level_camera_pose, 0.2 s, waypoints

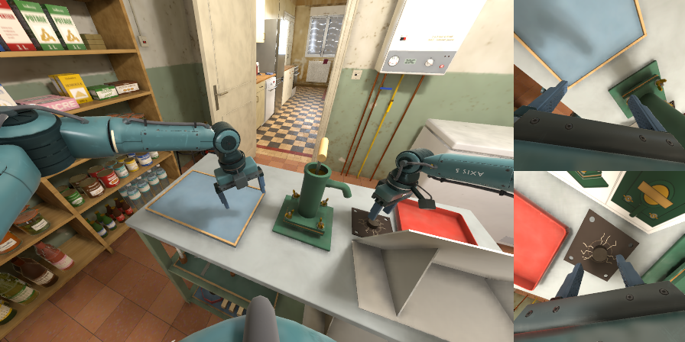R 413 454 379, -1 100 1, -93 0 -37, 60. L -38 379 381, 18 98 6, 91 -19 36, 110. Base. Camera 524, 0 59 81, 100 0 0
R603613345499600501407500463060 L491595345518598506591481536110 B500500500

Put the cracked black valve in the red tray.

R603614345499600500407499463060
